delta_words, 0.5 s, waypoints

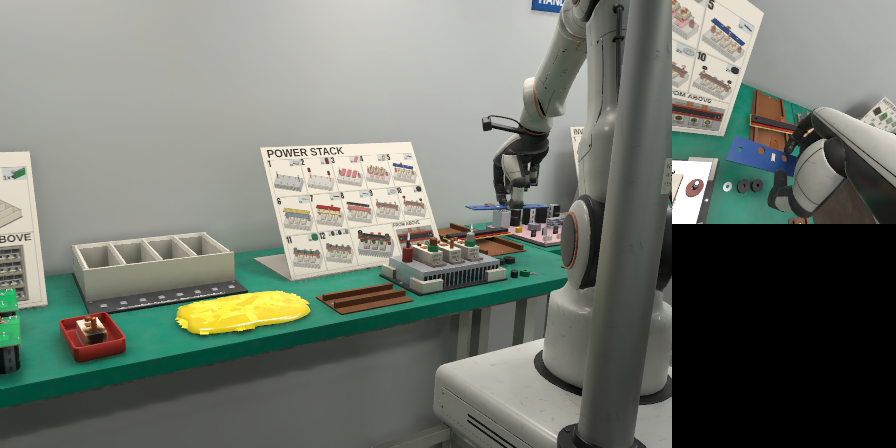R 406 270 1370, 3 100 -1, -3 1 100, 19, tips 24 39 155, 24 95 157, 9 63 95, -14 59 84, -30 57 76. Base. Camera 398, 0 22 97, 100 -2 0

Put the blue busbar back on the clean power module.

R left 160 near 115 ccw 10 tipright 1 close 15t500503499i500496499m500500500r500500500l500500500 B500500500
